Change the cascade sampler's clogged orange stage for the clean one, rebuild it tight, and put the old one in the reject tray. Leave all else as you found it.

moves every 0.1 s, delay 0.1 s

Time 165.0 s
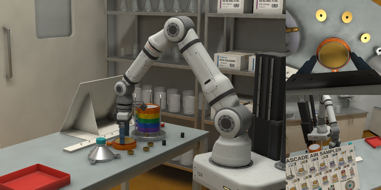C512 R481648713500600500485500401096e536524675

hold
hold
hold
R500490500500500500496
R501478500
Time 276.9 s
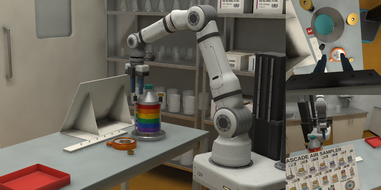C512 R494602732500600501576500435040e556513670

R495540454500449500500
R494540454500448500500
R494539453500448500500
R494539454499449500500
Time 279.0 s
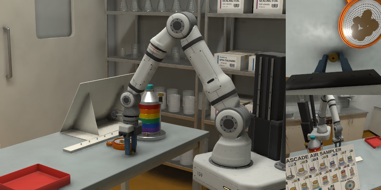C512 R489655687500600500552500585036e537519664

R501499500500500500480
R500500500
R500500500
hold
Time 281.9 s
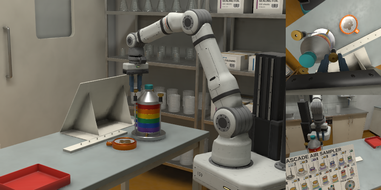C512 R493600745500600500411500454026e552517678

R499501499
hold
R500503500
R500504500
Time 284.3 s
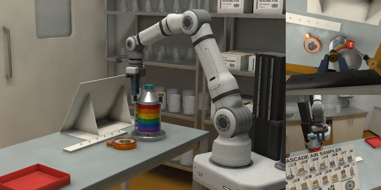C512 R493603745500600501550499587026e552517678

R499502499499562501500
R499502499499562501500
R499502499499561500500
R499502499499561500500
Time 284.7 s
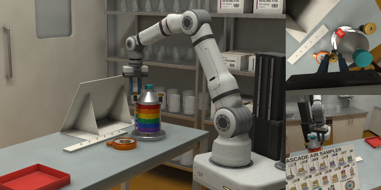C512 R492603745500600501599499516026e551517678

R499502500499561501500
R499502500499562501500
R499502500499562500500
R499501500499561500500
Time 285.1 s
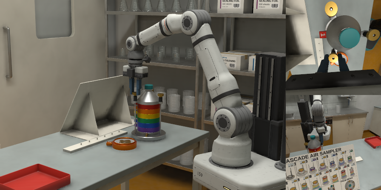C512 R492603745500600500574500433026e551518678

R499501500499561500500
R499501500499562500500
R500501500499561500500
R500502500499557500510
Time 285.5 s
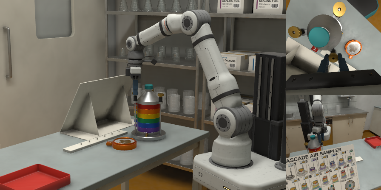C512 R492603745500600500494500400026e551518678

R500502500499536500508
hold
R500499500500502500500
hold
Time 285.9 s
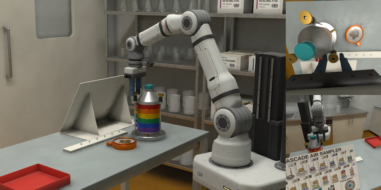C512 R492604745500600500443500418034e551518678

hold
hold
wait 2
R500500500500475500500
R500500500500450500500
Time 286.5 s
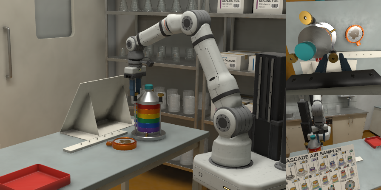C512 R492604745500600500443500418034e551518678

R500500500500440500500
R500500500500440500500
R500500500501440501500
R500500500500439501500
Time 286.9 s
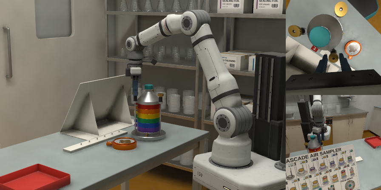C512 R492604745500600500519500402034e551518678

R500500500500439500500
R500500500501439500500
R500500499501439500500
R500500499500440500500
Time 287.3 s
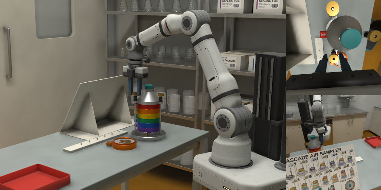C512 R492604745500600500588500453034e551518678

R500500500500440500500
R500500501500439500500
R500499500500439500500
R500500500500440500500
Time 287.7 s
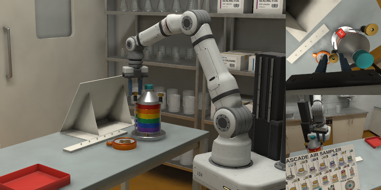C512 R492604745500600500592500539034e551518678

R500500500501440501500
R500500500501439501500
R500500500501439500500
R500500500500439500500
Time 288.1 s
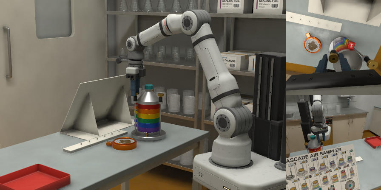C512 R492604745499600500527500596034e552517678

R500500500500439500500
R500500500501440500500
R500500500501440500500
R500500499501439500500
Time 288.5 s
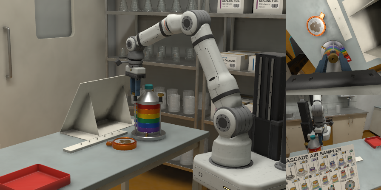C512 R492604745500600500442500582034e551518678

R500500500500439500500
R500499500500439500500
R500500500500440501500
R501500500500444501482
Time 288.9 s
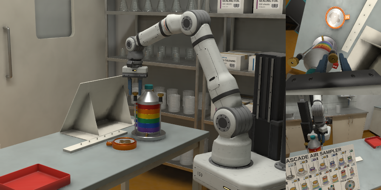C512 R492604745500600500400500506034e551518678

R500500500501464500500
R500500500501486500500
hold
hold
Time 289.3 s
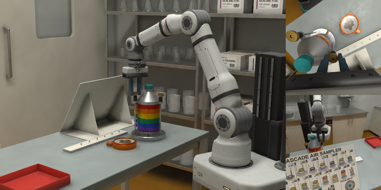C512 R492604745500600500412500453025e551518678

hold
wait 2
R499500500499525500500
R499500500499550500500
R499500500499560500500
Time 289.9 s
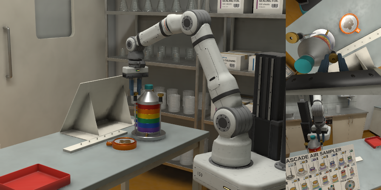C512 R492604745500600500406500466024e551518678

R499500500499561500500
R500500500499561500500
R500500500499561500500
R500500500499561500500
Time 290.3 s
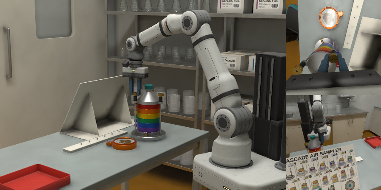C512 R492604745500600500414500551024e551518678

R500500500499561500500
R500500500499561500500
R500500500499560500500
R500500500499560500500
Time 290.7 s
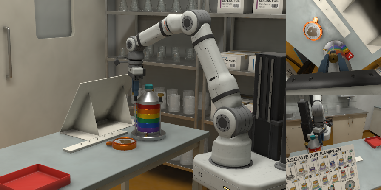C512 R492604745500600501486499599024e551517678

R500500499499561500500
R500500499499561500500
R500500499498561500500
R500500499498561501500
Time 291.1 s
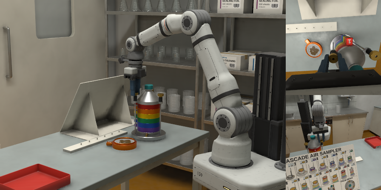C512 R492604745500600501568499573024e551517678

R500499499499561501500
R500499499499560501500
R500500499499560501500
R499500499499561501500
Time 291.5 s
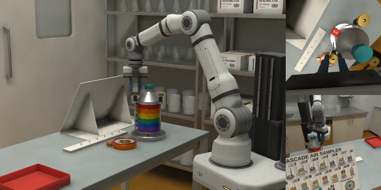C512 R492604745501600501600499493024e551518678

R499500499499561500500
R499500499499561500500
R499499499499561500500
R499499499499561500500
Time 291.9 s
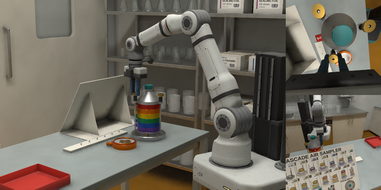C512 R492604745501600500557500418024e551518678

R499499499499561500500
R499499500499560500500
R499499500499556501510
R499499500499536501509
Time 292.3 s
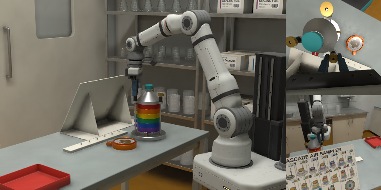C512 R493604745501600500472501404024e551518678

R499499500499514500500
hold
R500501500500500500500
hold
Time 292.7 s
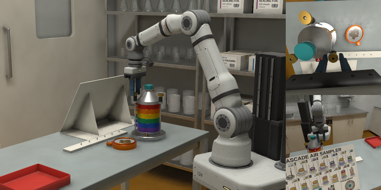C512 R492604745500600500443500418033e551518678

hold
hold
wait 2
R500499500500475500500
R500499500501450500500
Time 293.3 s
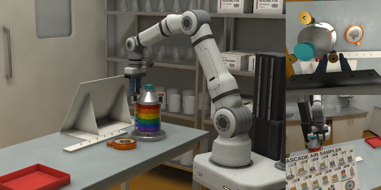C512 R492604745500600500446500416033e551518678

R500500500501440500500
R500500499500440500500
R500500500500439500500
R500500500500439501500
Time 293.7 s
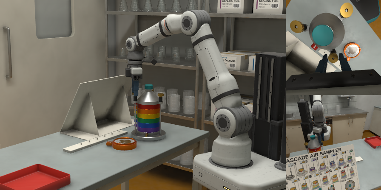C512 R492604745500600500530500404033e551518678

R500500500500439501500
R500500500500440500500
R500500500501440500500
R500500500501439500500
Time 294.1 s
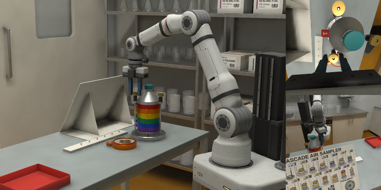C512 R492604745500600500593500463033e551518678

R500499500500439500500
R500500500500439500500
R500500500500440500500
R501500500501440500500
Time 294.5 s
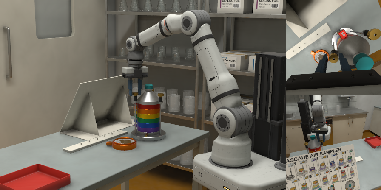C512 R492604745500600500587500549033e551518678

R500500500501439500500
R500500500500439500500
R500499500500439500500
R500500500500439501500
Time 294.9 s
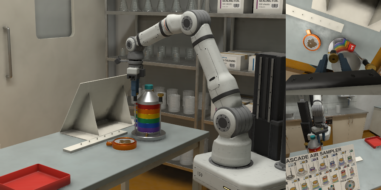C512 R492604745500600500516500599033e551518678

R500500500501440501500
R500500500501440500500
R500500500501439500500
R500500500500439500500
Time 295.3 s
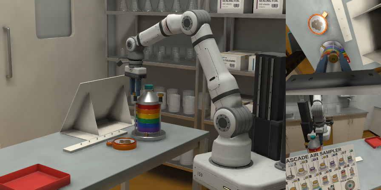C512 R492604745500600500433500575033e551518678

R500500500500440500500
R500500500501440500500
R500500500501439501500
R500499500500443501483
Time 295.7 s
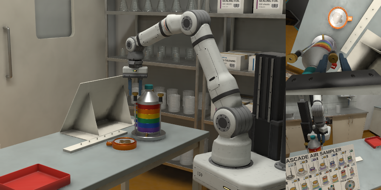C512 R492604745500600500400500495033e551518678

R500499500500464500500
hold
R500500499500498500500
hold
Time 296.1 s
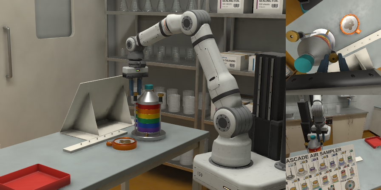C512 R492604745500600500411500454026e551518678

hold
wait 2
R500500499500525500500
R500500499500550500500
R500500499499560500500
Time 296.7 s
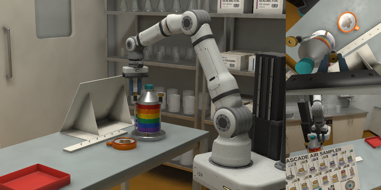C512 R492604745500600500403500476026e551518678

R500500499499561500500
R499500499499561500500
R499500499499561500500
R499500499499561500500
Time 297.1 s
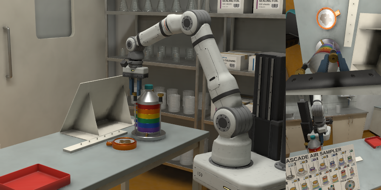C512 R492604745500600500420500560026e551518678

R499500499499561500500
R499500499499561500500
R499500500499561500500
R499500500499561500500
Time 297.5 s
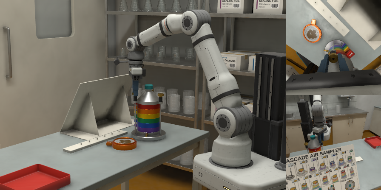C512 R492604745500600501496499600026e552517678

R499500500499561500500
R499500500499561500500
R499500500499561500500
R499500500499561500500
